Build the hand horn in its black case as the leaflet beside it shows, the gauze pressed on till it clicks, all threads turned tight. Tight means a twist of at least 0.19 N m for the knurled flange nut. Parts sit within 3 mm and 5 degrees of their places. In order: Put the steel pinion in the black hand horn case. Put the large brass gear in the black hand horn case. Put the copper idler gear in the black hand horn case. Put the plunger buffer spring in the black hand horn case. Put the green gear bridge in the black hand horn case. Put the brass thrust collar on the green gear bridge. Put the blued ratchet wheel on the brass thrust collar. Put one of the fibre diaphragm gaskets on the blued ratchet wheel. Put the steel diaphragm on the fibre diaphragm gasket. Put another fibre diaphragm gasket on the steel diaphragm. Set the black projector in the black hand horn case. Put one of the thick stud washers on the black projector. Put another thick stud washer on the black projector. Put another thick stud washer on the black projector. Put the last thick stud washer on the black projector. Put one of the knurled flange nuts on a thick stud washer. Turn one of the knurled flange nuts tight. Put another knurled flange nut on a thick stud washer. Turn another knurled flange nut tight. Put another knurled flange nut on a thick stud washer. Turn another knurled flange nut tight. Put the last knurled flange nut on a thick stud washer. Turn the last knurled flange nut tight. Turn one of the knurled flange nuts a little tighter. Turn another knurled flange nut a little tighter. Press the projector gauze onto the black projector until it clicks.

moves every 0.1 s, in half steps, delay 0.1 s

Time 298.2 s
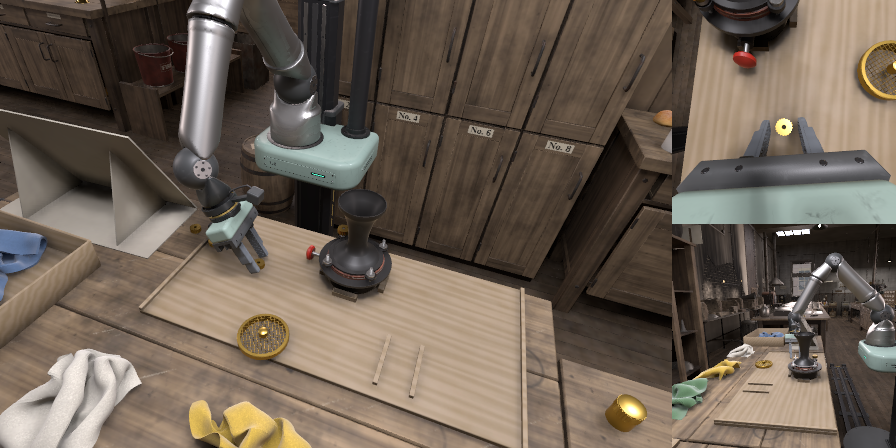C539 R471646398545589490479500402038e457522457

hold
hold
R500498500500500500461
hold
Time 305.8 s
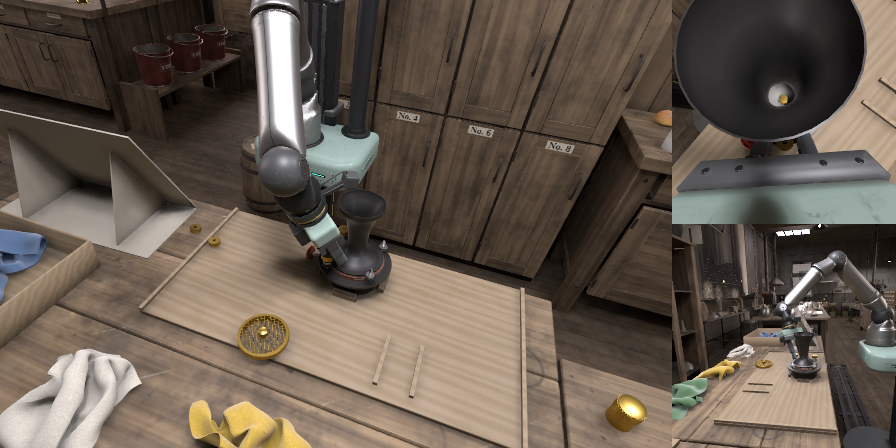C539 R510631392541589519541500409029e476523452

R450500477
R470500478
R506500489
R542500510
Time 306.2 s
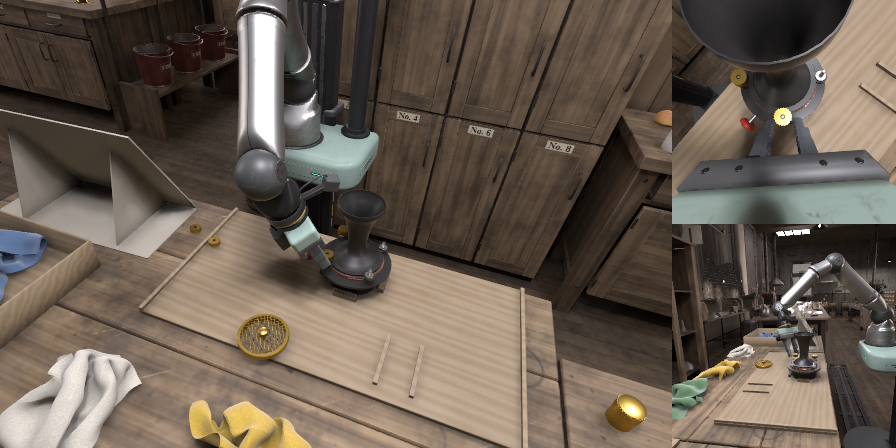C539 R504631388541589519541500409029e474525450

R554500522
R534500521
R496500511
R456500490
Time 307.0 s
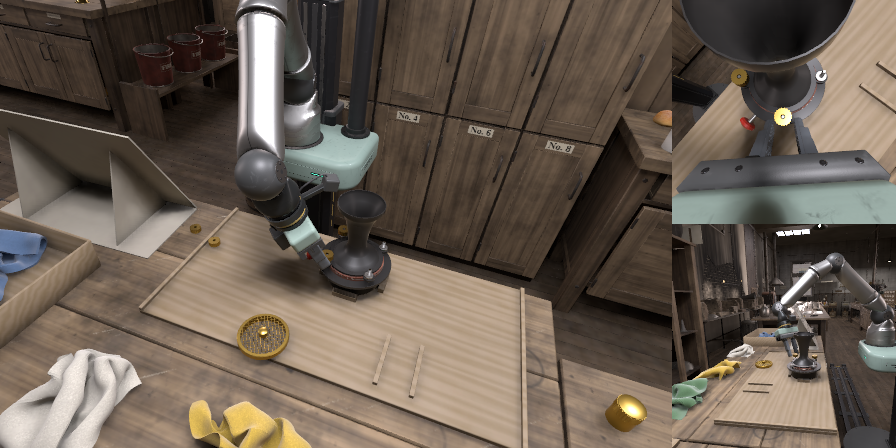C539 R503631388542589519541500409028e473525450

R554500522
R532500522
R494500511
R456500490
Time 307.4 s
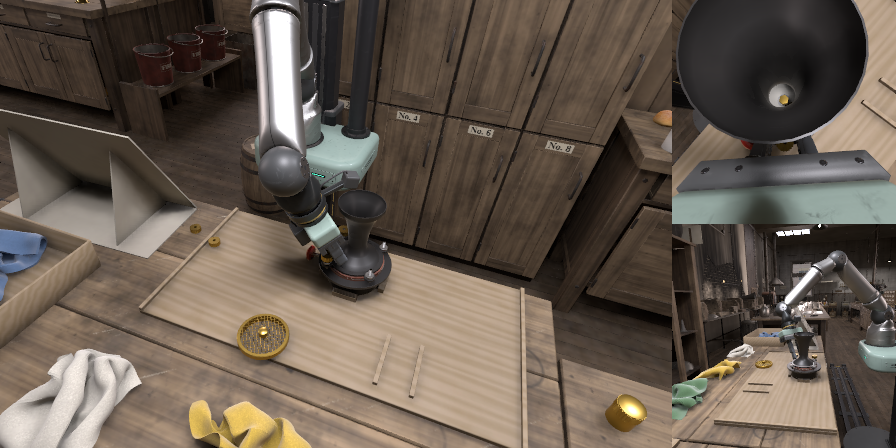C539 R510631392541589519541500409029e476523452

R450500477
R470502478
R508500489
R544500510
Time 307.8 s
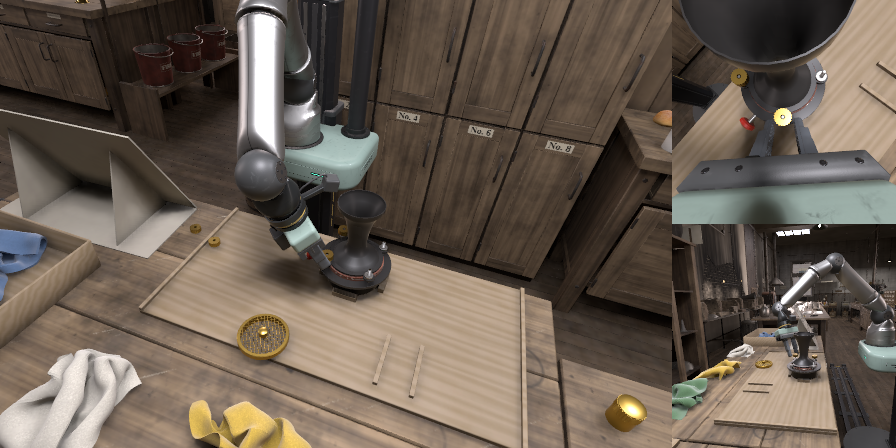C539 R504631388541589519541501409029e474525450

R554500520
R532500522
R496498511
R458500490
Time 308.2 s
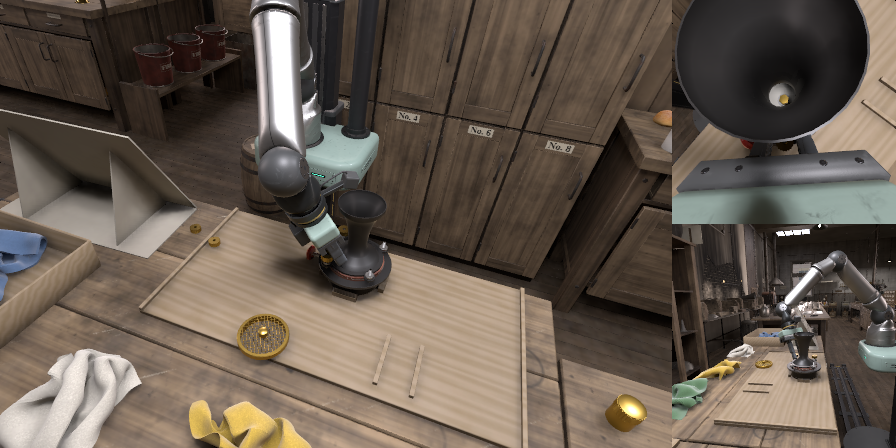C539 R511631392541589519541500409028e477523451

R450500475
R470500478
R498500484
hold
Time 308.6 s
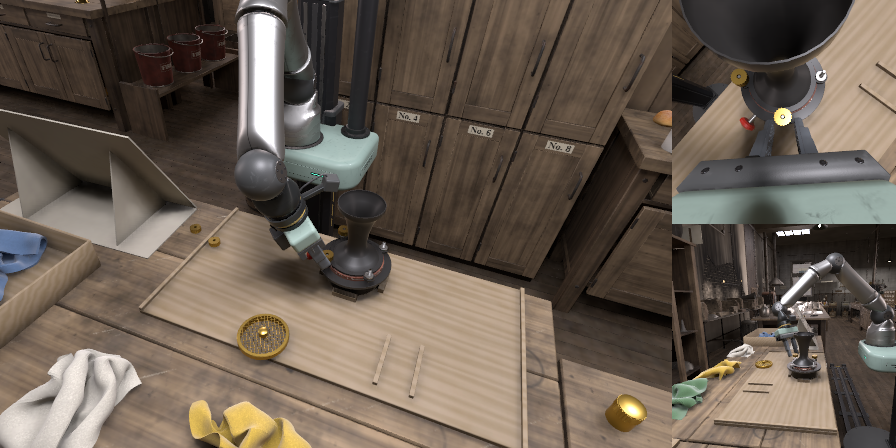C539 R503631388541589519541500409029e474526449

hold
hold
R532500509
R556500522
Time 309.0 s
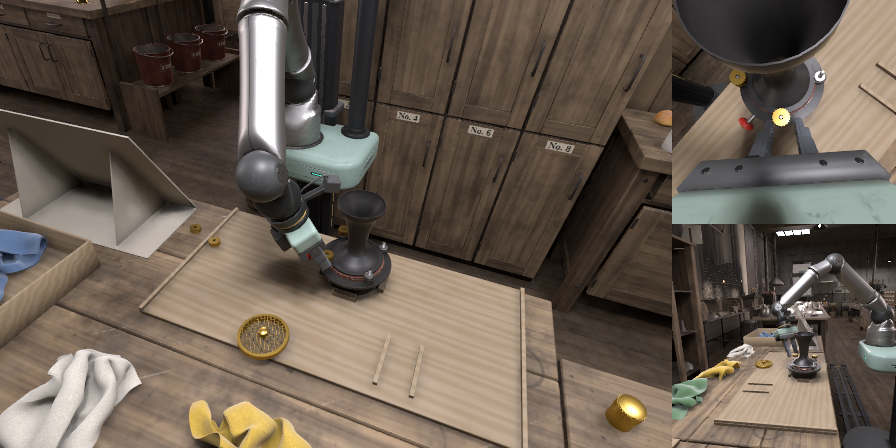C539 R504631388541589519541501409029e474526449

R544500524
R507500517
R467500497
R446500480
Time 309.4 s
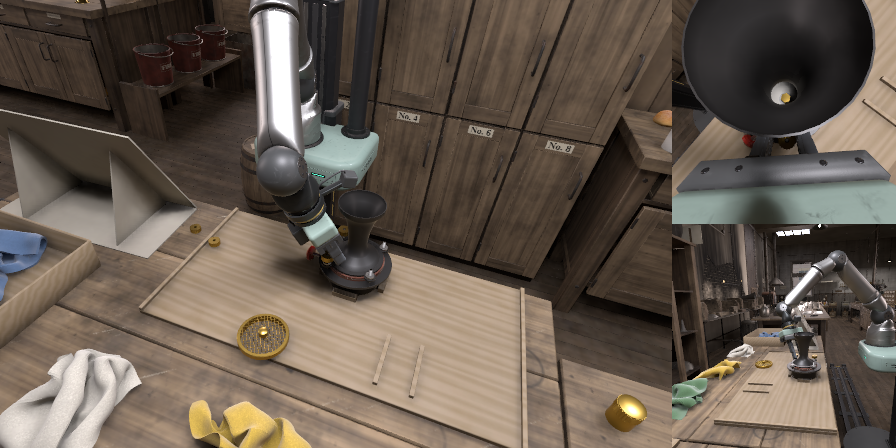C539 R508631391542589519541500409029e475523451

R460500476
R495500482
R535500503
R554500520
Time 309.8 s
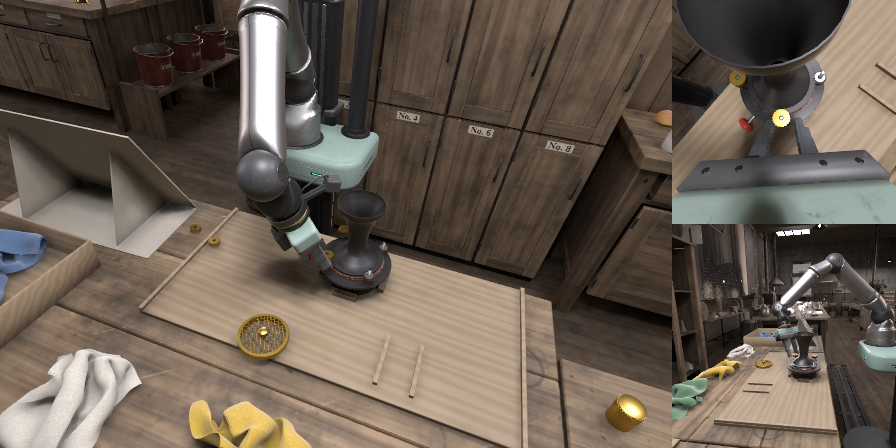C539 R504631388541589519541501409029e474525450

R542500522
R509500517
R467500497
R446500478
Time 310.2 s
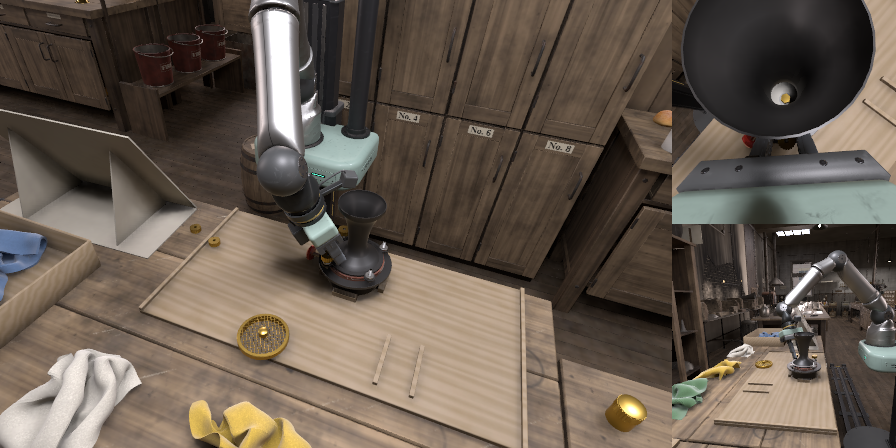C539 R508631392541589519541500409029e476523451

R462500475
R498500484
R535500505
R554500520
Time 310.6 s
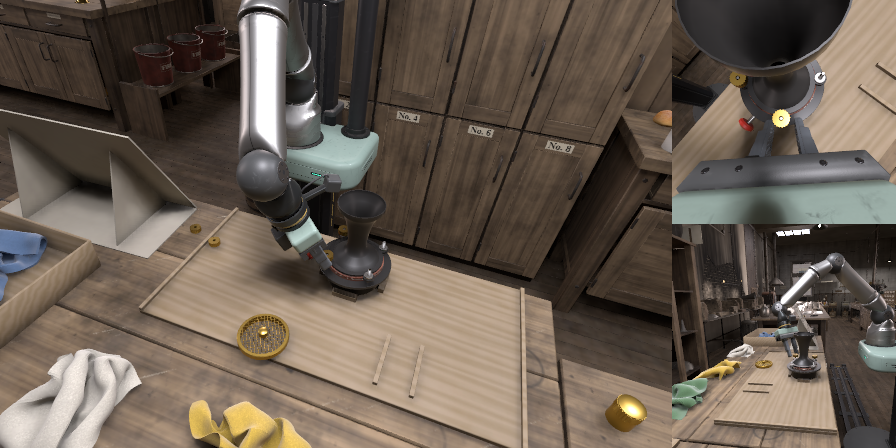C539 R504631388541589519541501409029e474525450

R542500522
R508500515
R467500497
R446500480
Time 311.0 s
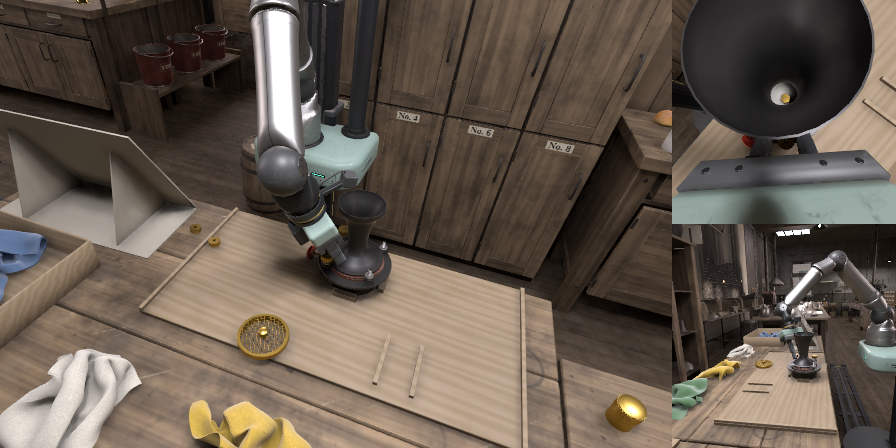C539 R508631391541589519541500409029e476523451

R462502475
R495500482
R535500503
R556500520
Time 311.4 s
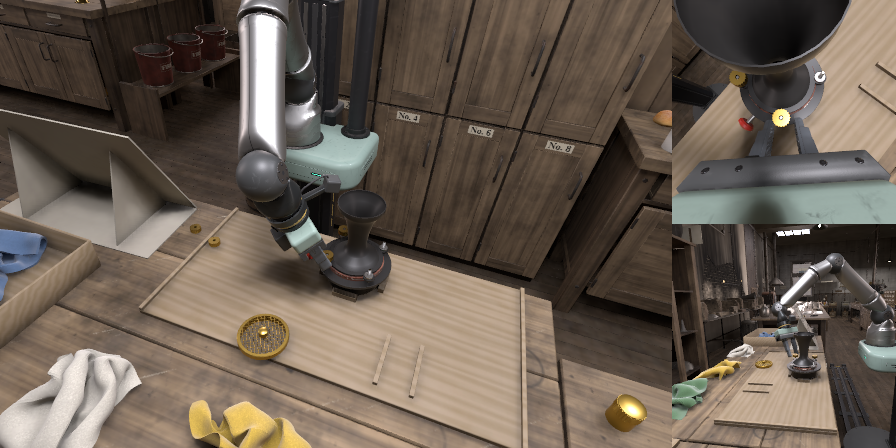C539 R504631388541589519541501409029e474525450

R542500522
R509498517
R467500497
R446500480
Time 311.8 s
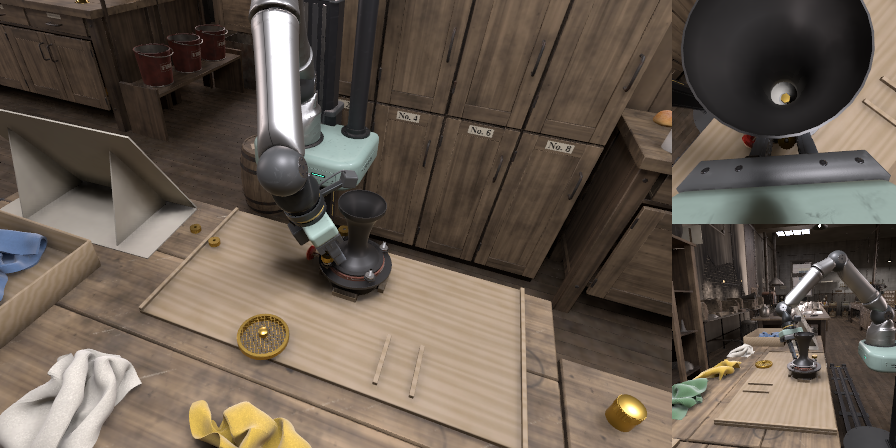C539 R510631392541589519541500409029e477523452

R462500475
R496500484
R535500503
R554500520
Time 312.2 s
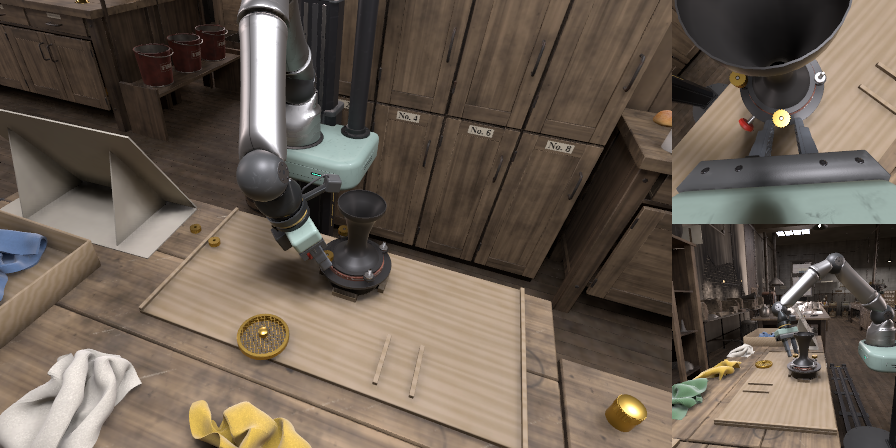C539 R506631389541589519541501409029e475525450

R540500524
R507500517
R467500495
R448500477
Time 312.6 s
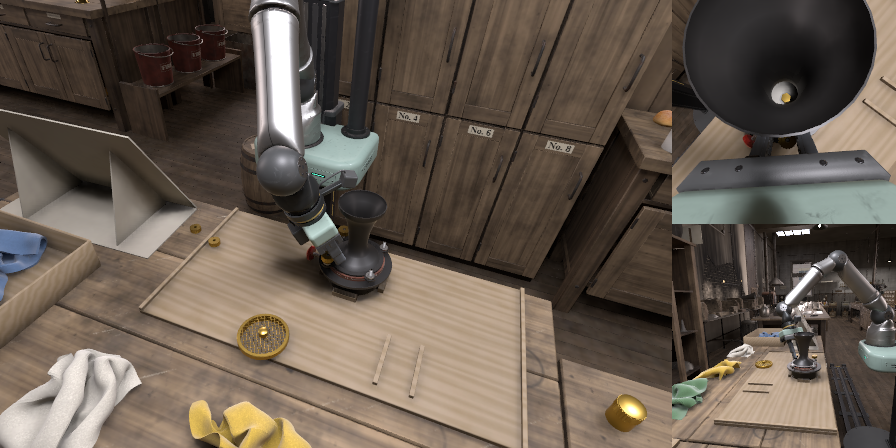C539 R508631391541589519541500409029e476524451

R460500476
R496500484
R535500505
R554500520
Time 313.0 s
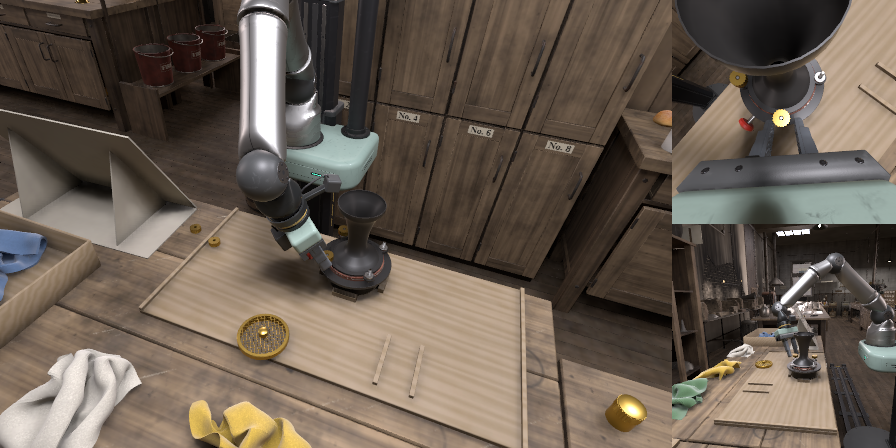C539 R506631389541589519541501409029e475525450

R540500522
R509500517
R467500497
R446500478
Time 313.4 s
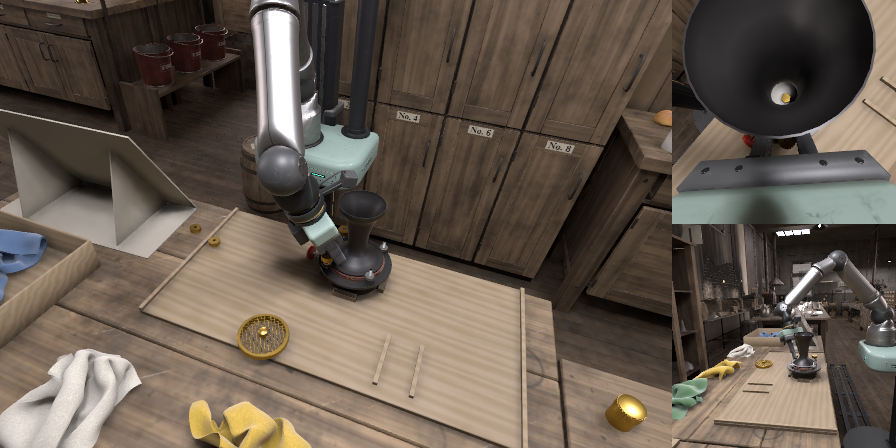C539 R510631392541589519541500409029e477523452

R460500476
R498500484
R537500503
R556500520
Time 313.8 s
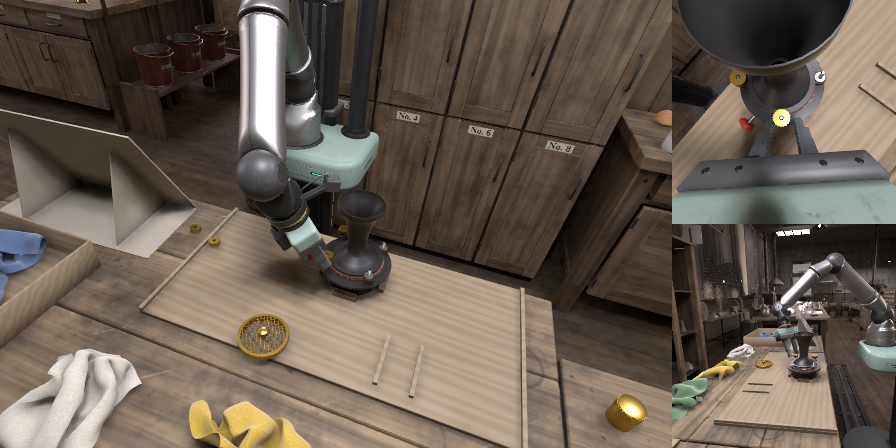C539 R506631389541589519541500409029e475525450

R540500524
R507500517
R469500499
R453500483
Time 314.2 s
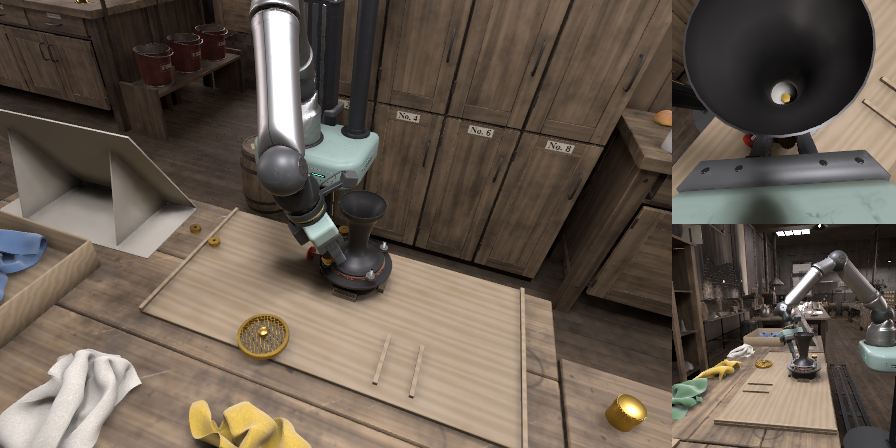C539 R510631392542589519541500409029e477523452

R463502481
R490500489
hold
hold
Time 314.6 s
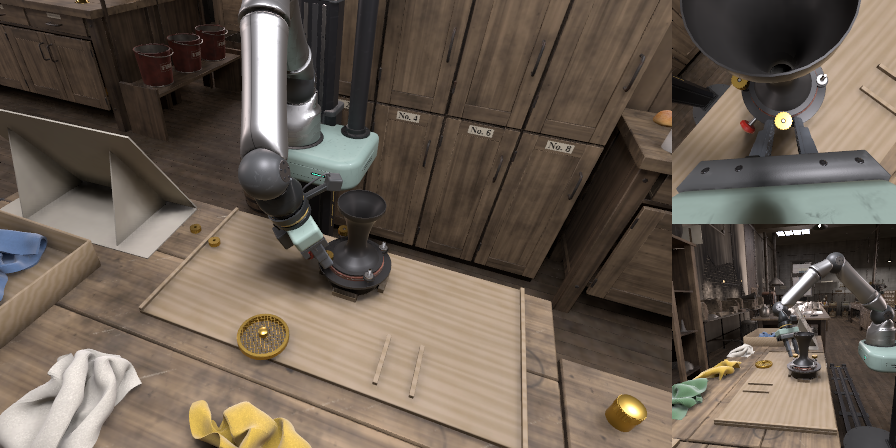C539 R505631389542589519541500409028e474525450

hold
hold
hold
R495492497
R491482495498498500500
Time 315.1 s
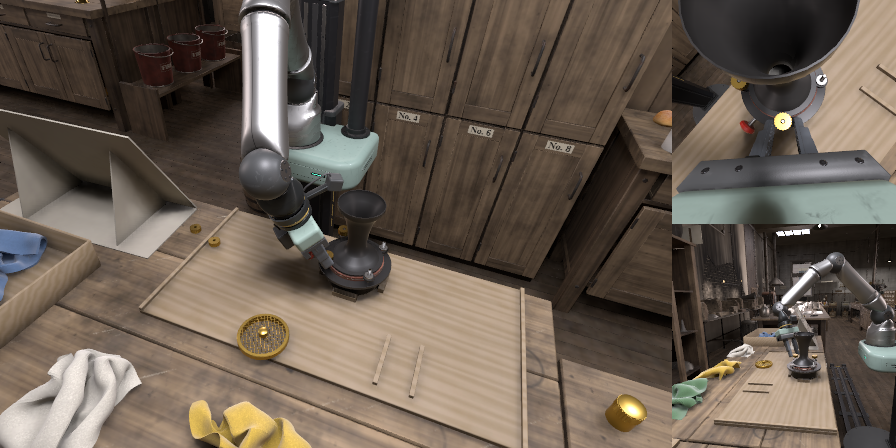C539 R504631389541589519541500409028e474525450

R479472497496492503500
R470470500492482503500
R457480509485464506500
R444494520479446509510
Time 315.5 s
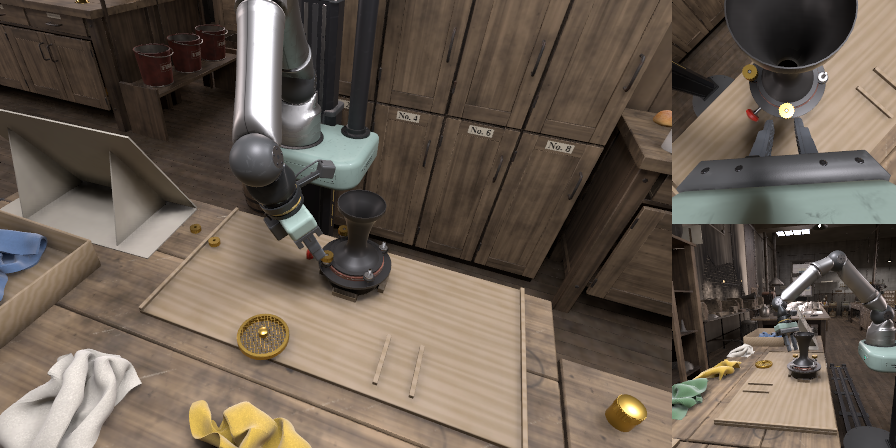C539 R499626389538591518550497414028e473523453

R437504528480432513500
R434510530480424515500
R436514530482422515500
R434514530486420514500
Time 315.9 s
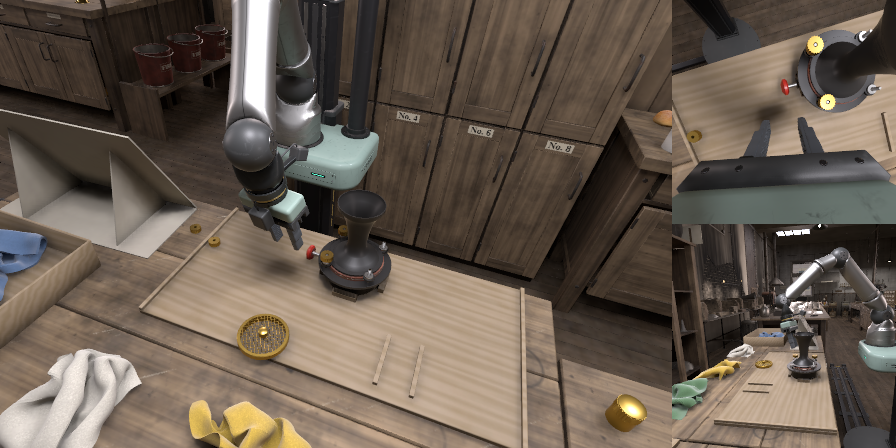C539 R483627396516597518591493459038e471518459

R432512530492420515500
R432512530496420515500
R434512532500418516500
R434514532504420516500
